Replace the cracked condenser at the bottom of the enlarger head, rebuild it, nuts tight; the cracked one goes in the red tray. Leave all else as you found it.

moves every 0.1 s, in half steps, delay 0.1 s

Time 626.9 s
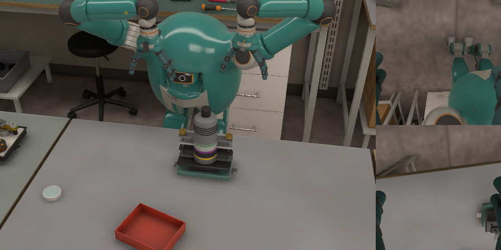C536 R467708614500600500596500474126t500425646i512574647m488574647e401666644 L547712620499600500403500526126t500575645i512426647m488426647e614669648

hold
R500494502e499508490 L500494500
R500478502498500500500e500516476 L500480502498500500500e502484500
R500460502e504510473 L501462504e503466504
R502448502498500500500e509498476 L501450504498500500500e500450512
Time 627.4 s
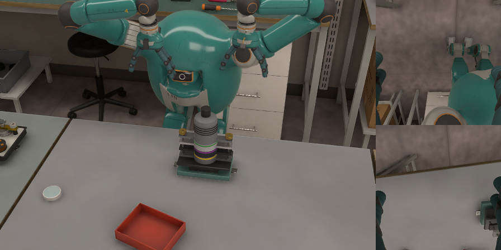C536 R467705614500600499596499474126t500425646i512574647m488574647e400667641 L547708620499600499403500526126t500575645i512426647m488426647e614667649

R503442504e512486484 L500444502e497440519
R501446504e511480492 L500448502e495440521
R500458502e508478501 L500458502e495442523
R500464500500500500500e509480503 L500462500e496442525
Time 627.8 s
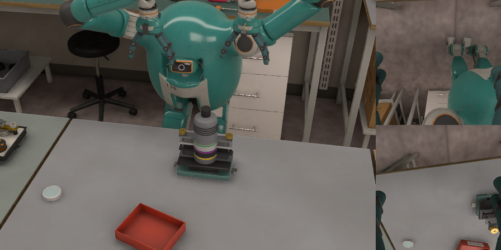C536 R467692615500600498596500474126t500425646i512574647m488574647e403665638 L547697621499600498403500526126t500575645i512426647m488426647e613655652

R500466498e510484502 L500466498e492438526
R499476496e509490505 L497474496e490436526
R499494492502500500500e509504503 L497490494502500500500e487444520
R497506492504500499500e505516495 L499502492504500499500
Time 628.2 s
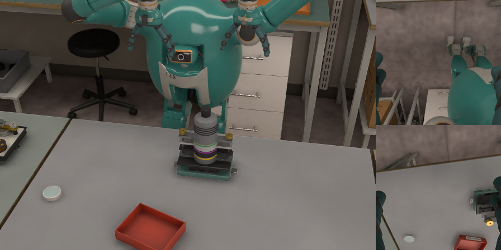C536 R467686615500600498596500474126t500425646i512574647m488574647e405661639 L547690621499600498403500526126t500575645i512426647m488426647e611641658

L499506494
R500502498
hold
hold
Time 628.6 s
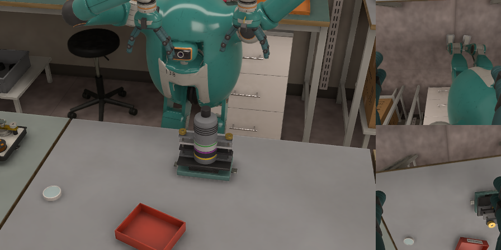C536 R467687614500600500596500474126t500425646i512574647m488574647e405663638 L546691620500600500403500526126t500575645i512426647m488426647e609638658

R500498502 E500535
hold
hold
hold
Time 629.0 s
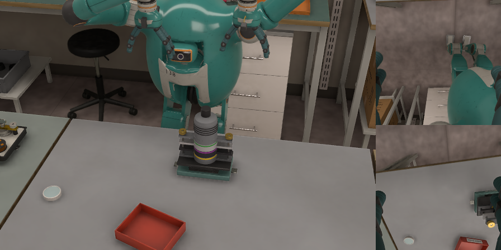C536 R467687614500600500596500474126t500425646i512574647m488574647e405663638 L546691620500600500403500526126t500575645i512426647m488426647e610638658

hold
hold
B502500503
B508502513
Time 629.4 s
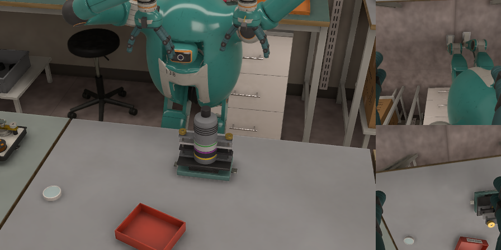C536 R467687614500600500596500474126t500425646i512574647m488574647e405663638 L546691620500600500403500525126t500575645i512426647m488426647e610638658

B518504527
B527505541
B535507553
B540509562
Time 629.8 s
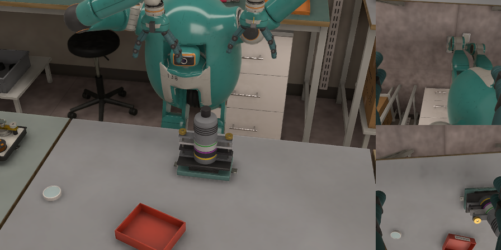C536 R475687603500600499599500483126t500425646i512574647m488574647e410663624 L553690616499600500401500516126t500575645i512426647m488426647e612638660

B544510569
B546511573
B547511573
B545511571
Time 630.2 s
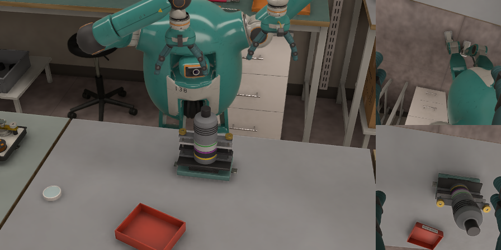C536 R496687579500600500600500504126t500425646i512574647m488574647e428663588 L570690609499600500400499495126t500575645i512426647m488426647e618638664

B542510566
B537508557
B530506547
B521505534
